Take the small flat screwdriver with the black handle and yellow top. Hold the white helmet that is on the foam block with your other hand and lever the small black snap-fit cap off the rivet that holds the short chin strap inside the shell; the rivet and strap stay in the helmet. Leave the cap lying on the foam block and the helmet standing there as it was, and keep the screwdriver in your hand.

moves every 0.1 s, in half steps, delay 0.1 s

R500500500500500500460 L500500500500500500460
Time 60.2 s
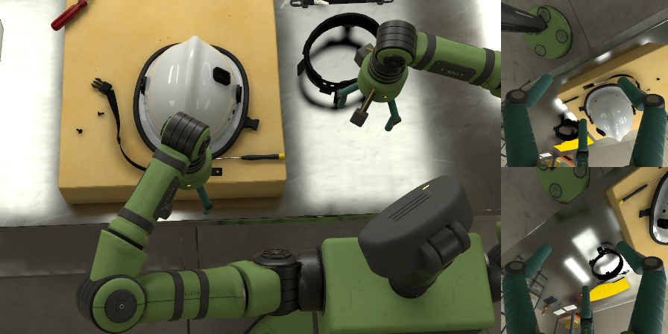C568 R571833418500600500400500496102e637793401 L485839377500600500400500495102e457796314

R489508500500500503460 L501502501501494499460
R473520499500500508460 L504502504501486496460
R448542498500500517460 L510506510504470490460
R421564497499500527465 L514508517504456484473
R401580497499500533500 L517512520506444480500
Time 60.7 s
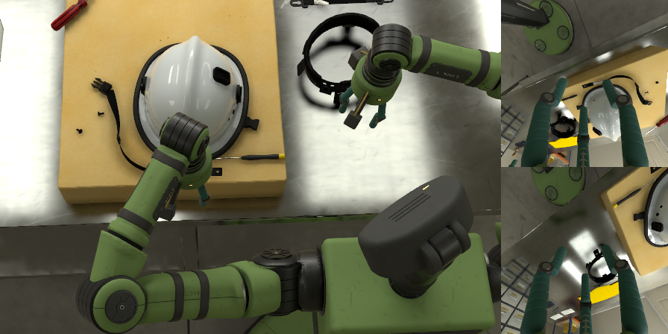C568 R565839418492600500400492496052e636796403 L486840378504600502402504482061e458796314

R390588497499500535500 L520512523504438479500e507492487
R390592497499500535500 L520512523503436477500e509490486
R394598496499500535500 L520512523501434476500e510488487
R402602496499500535500 L521512521499436473500e507490490
R405606496500500534500 L521512521499436473500
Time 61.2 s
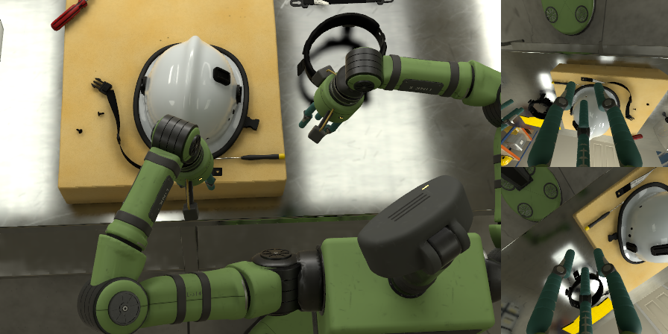C568 R543857417469595499405469496035e630810408 L490842383518598509421519442034e459795312

R407608497499500533500 L520510523496438473500
R407610497499500533500 L520512523494438472500
R418598497500500528500 L517510520494444475500
R434578498500500523500 L514508514494456480500
R456550499501500516500 L510504510496472487500
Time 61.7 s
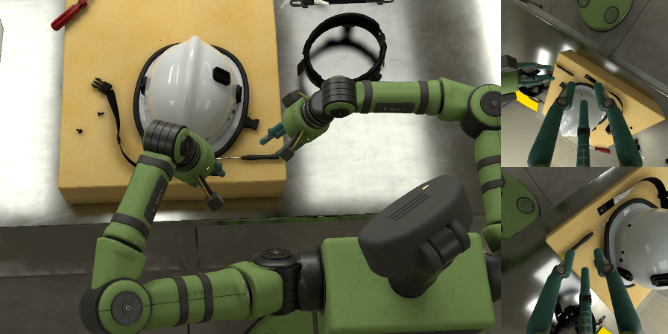C568 R525878416450587498413450496035e623826410 L494844387530594515456528415034e460793310

R477528500500500508500
L503500503499494496500
hold
hold
hold
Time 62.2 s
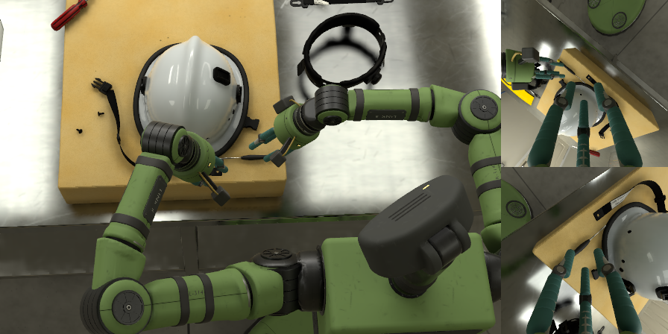C568 R523881416447585498415447496035e622829410 L495845388533593516462528412034e460793310

R492516500
R483532500
R475548500
R472550500
R473546499
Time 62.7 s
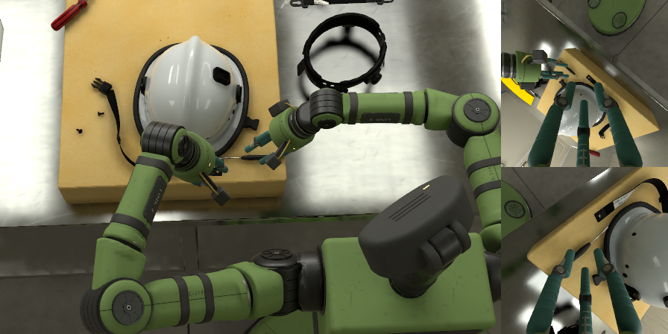C568 R519888416447585497415447496035e618833409 L495845388533593516462529412034e460793310

R479534499501500501464
R487522499
hold
hold
hold
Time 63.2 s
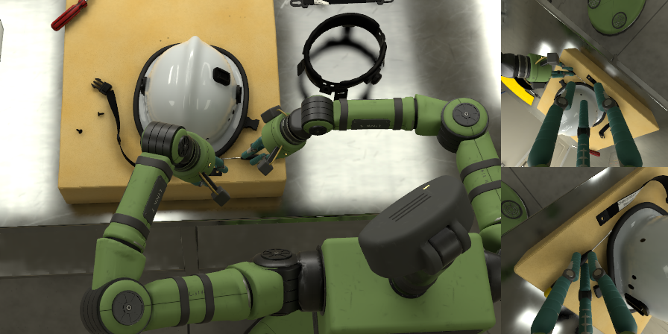C568 R517892416447585498415447496014e616835409 L495845387533593516462529412034e460793310

hold
hold
hold
hold
hold
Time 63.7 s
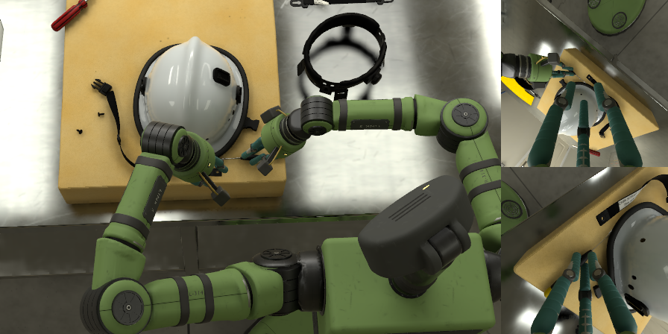C568 R517892416447585498415447496014e616835409 L495845388533593516462529412034e460793310

hold
hold
hold
hold
hold
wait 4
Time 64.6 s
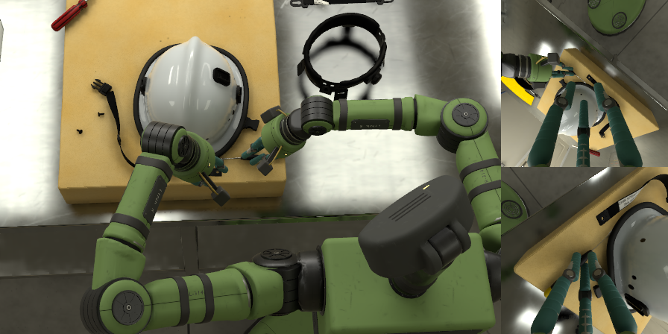C568 R517892416447585498415447496014e616835409 L495845388533593516462529412034e460793310

hold
hold
hold
hold
hold
hold
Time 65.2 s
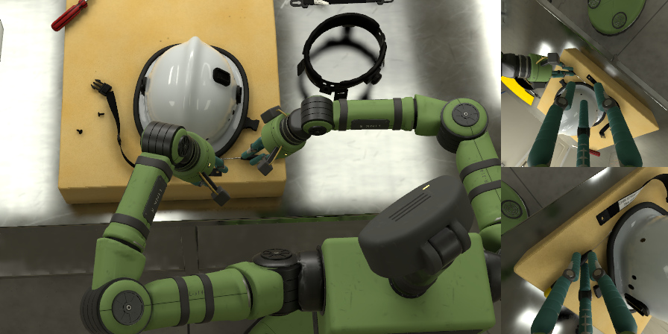C568 R517892416447585498415447496014e616835409 L495845388533593516462529412034e460793310

hold
hold
hold
hold
hold
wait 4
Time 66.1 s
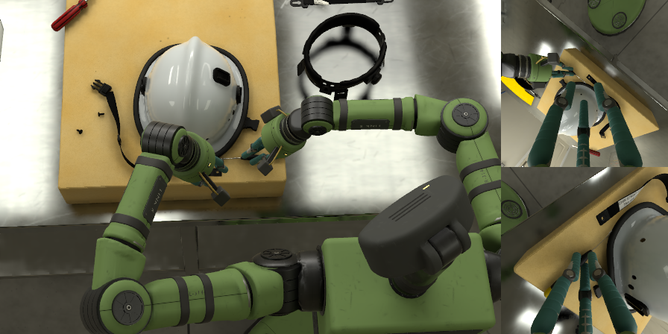C568 R517892416447585498415447496014e616835409 L495845388533593516462528412034e460793310

hold
hold
hold
hold
hold
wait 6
